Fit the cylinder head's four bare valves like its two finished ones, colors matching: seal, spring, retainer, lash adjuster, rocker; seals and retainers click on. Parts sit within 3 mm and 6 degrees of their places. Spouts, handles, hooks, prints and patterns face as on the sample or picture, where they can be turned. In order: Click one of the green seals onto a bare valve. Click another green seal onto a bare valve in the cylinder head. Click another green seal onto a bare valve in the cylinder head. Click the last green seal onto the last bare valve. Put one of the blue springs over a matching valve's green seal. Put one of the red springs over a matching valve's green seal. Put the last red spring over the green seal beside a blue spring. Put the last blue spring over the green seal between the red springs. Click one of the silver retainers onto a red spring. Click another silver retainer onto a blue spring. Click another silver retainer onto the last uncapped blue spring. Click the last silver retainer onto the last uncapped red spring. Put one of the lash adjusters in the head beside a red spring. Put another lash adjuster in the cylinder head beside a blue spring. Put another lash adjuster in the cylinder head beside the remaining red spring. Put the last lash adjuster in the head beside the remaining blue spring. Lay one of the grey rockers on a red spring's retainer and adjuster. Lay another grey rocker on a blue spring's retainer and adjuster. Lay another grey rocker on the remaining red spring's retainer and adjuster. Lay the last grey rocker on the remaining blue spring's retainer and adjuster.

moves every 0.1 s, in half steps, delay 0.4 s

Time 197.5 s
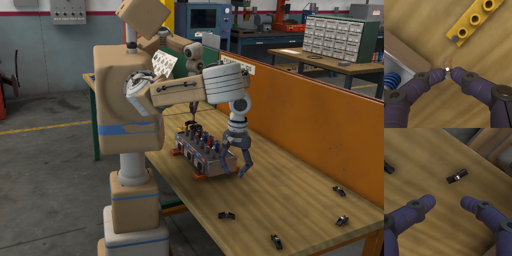C522 R539641501500600500417500556028t500478646i500522646e520557454 L508648672501600501534499594004t500511645i500490646e466557696

L517458401e546468435
L517468399
L517476397
L517490395
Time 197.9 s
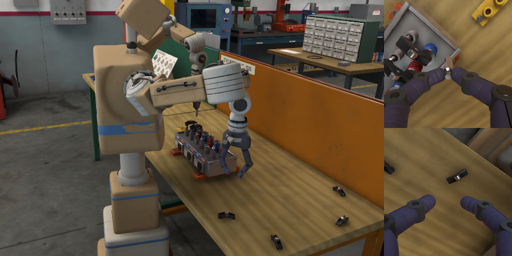C522 R539641501500600500417500556028t500478646i500522646e521557454 L511635651500600501534499594004t500511645i500490646e475546684

L517506397
L517524399
L514540407e545524419
L512556417
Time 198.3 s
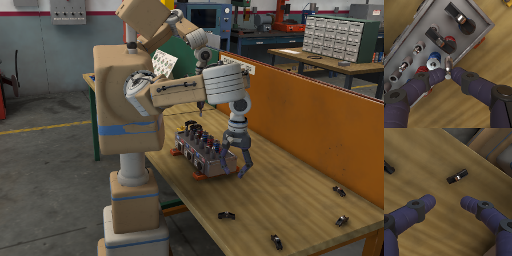C522 R539641501500600500417500556028t500478646i500522646e520557454 L516630629500600501534499594004t500511645i500490646e486542668

L511568427
L508568444
L505560458
L503536480
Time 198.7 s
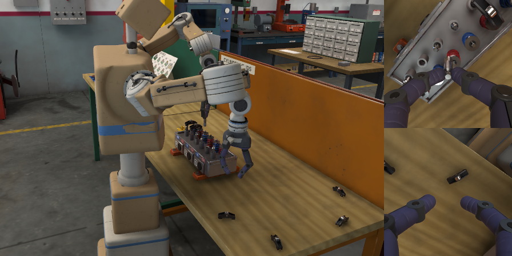C522 R539641501500600500417500556028t500478646i500522646e521557454 L520637607499600501534500594004t500511645i500490646e496547649

hold
hold
hold
hold
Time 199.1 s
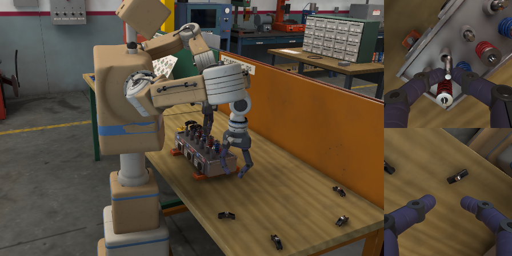C522 R539641501500600500417500556028t500478646i500522646e521557454 L522650596499600500534500594004t500511645i500490646e501556640

hold
L496498504
hold
hold
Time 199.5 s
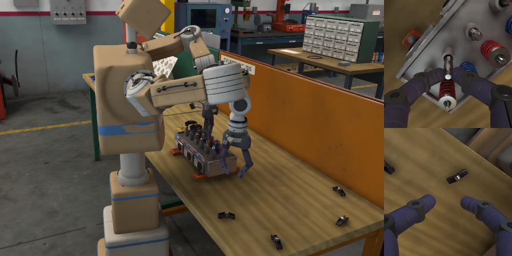C522 R539641501500600500417500556028t500478646i500522646e521557454 L522651596500600500534500594004t500511645i500490646e501557640

hold
L498500502500498502500
L498504502498498504500
L498514502
L498522502
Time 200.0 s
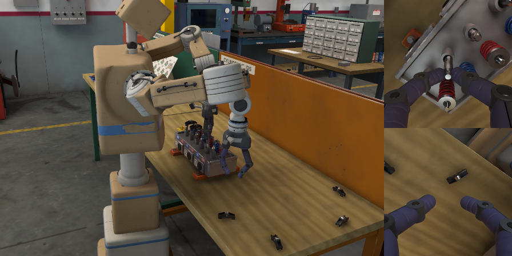C522 R539641501500600500417500556028t500478646i500522646e521557454 L522651596500600500534500594004t500511645i500490646e501557640

L496522502
L496516502
L496508502
L498502502
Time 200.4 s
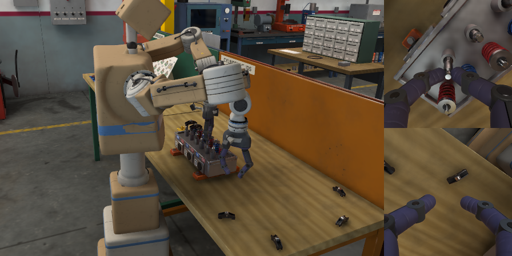C522 R539641501500600500417500556028t500478646i500522646e521557454 L522654596498600499533502594004t500511645i500490646e502559640

hold
hold
L498498502
hold
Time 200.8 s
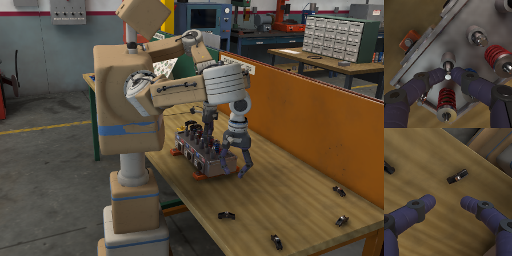C522 R539641501500600500417500556028t500478646i500522646e521557454 L522657596498600499533502594004t500511645i500490646e503561640

hold
hold
hold
hold
hold
